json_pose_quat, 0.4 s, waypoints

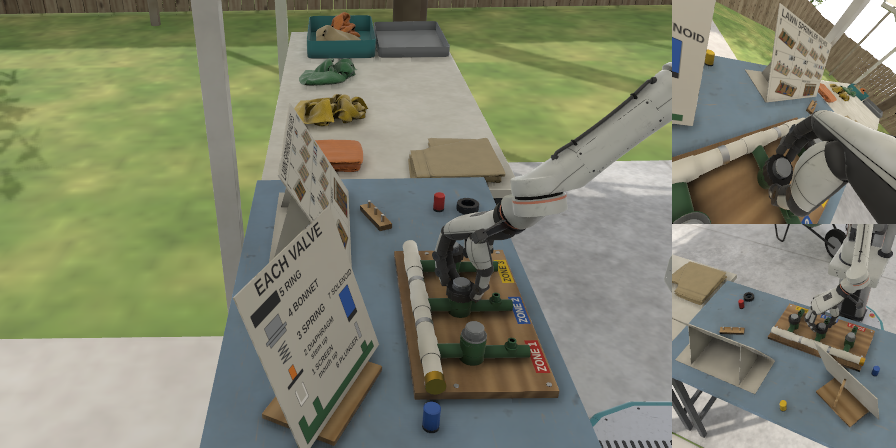R 663 44 935, 1 1 -100, 55 -84 0, 50, tips 18 30 176, 34 102 178, 9 102 177, -14 57 86, -30 57 78. Base. Camera 887 1140 1723, 2 -86 -51, -100 -2 -1
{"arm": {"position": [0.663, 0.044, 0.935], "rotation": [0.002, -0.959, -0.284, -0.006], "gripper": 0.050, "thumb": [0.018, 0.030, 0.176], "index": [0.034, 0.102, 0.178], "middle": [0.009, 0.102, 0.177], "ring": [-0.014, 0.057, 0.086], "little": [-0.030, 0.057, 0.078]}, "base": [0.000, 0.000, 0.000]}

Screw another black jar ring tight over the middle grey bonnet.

{"arm": {"position": [0.663, 0.044, 0.934], "rotation": [-0.002, -1.000, 0.008, -0.002], "gripper": 0.033, "thumb": [0.024, 0.045, 0.174], "index": [0.033, 0.095, 0.177], "middle": [0.008, 0.095, 0.175], "ring": [-0.015, 0.059, 0.080], "little": [-0.030, 0.058, 0.073]}}
